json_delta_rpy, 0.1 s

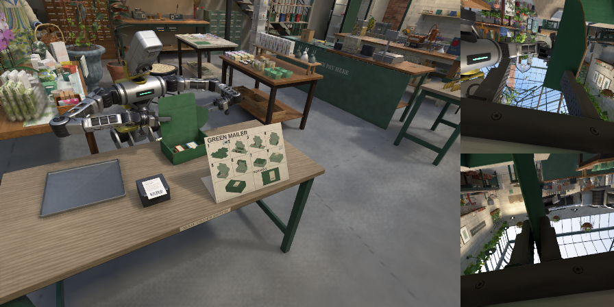R 375 -21 193, 18 96 -20, -98 16 -9, 10. L 400 235 192, -32 -92 -23, 93 -35 9, 65. Base. Camera 1441 -654 806, -56 61 -56, 70 71 7

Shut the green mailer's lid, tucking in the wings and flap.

{"right": {"position": {"x": 3.2, "y": -0.7, "z": 0.1}, "rotation": {"roll": 0.4, "pitch": 1.6, "yaw": -0.1}, "grip": 0.00}, "left": {"position": {"x": 10.2, "y": -6.8, "z": 0.5}, "rotation": {"roll": 0.1, "pitch": 1.5, "yaw": 1.0}, "grip": 0.60}}
